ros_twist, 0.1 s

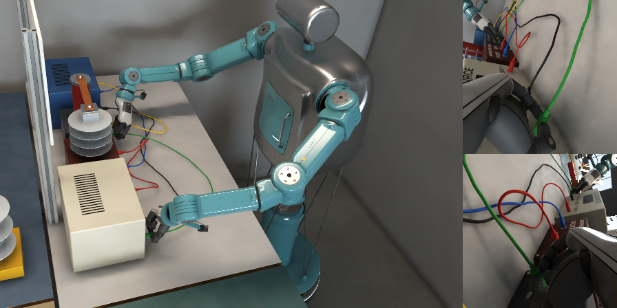R 633 -256 46, 48 -1 -88, 3 100 0, 2, tips 18 34 106, 19 57 107, 6 45 63. L 645 248 43, 45 3 -89, 4 100 5, 2, tips 18 -34 107, 19 -57 108, 7 -45 64. Base. Camera 947 1226 1158, -38 -70 -61, -91 39 13

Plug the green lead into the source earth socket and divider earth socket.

right_twist: {linear: {x: 0.004, y: 0.006, z: -0.001}, angular: {x: 0.00, y: 0.00, z: 0.00}}
right_gripper: {position: 0.000}
right_thumb: {thumb_x: 0.010, thumb_y: 0.050, thumb_z: -0.040}
right_index: {index_x: 0.019, index_y: -0.040, index_z: -0.040}
right_middle: {middle_x: 0.000, middle_y: 0.000, middle_z: 0.000}
left_twist: {linear: {x: 0.000, y: 0.000, z: 0.000}, angular: {x: 0.00, y: 0.00, z: 0.00}}
left_gripper: {position: 0.000}
left_thumb: {thumb_x: 0.010, thumb_y: -0.060, thumb_z: -0.040}
left_index: {index_x: 0.013, index_y: 0.051, index_z: -0.040}
left_middle: {middle_x: 0.000, middle_y: 0.000, middle_z: 0.000}
cmd_vel: {linear: {x: 0.000, y: 0.000}, angular: {z: 0.00}}
